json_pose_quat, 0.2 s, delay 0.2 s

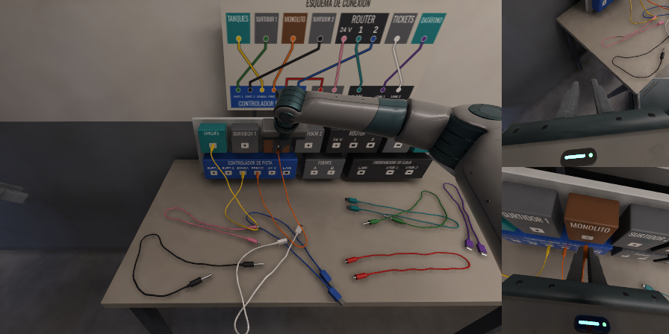R 782 -97 201, 57 0 -82, 0 -100 1, 11. L 502 555 245, 47 -33 -82, -57 -82 0, 30. Base. Head 0 36. Camera 140 1 589, 81 0 -59, 0 -100 0
{"right": {"position": [0.782, -0.097, 0.201], "rotation": [0.002, 0.954, 0.003, 0.301], "gripper": 0.011}, "left": {"position": [0.502, 0.555, 0.245], "rotation": [0.091, 0.911, -0.282, 0.286], "gripper": 0.030}, "base": [0.000, 0.000, 0.000], "head": [-0.002, 0.628]}

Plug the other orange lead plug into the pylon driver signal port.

{"right": {"position": [0.792, -0.098, 0.200], "gripper": 0.000}, "left": {"position": [0.502, 0.556, 0.244]}}
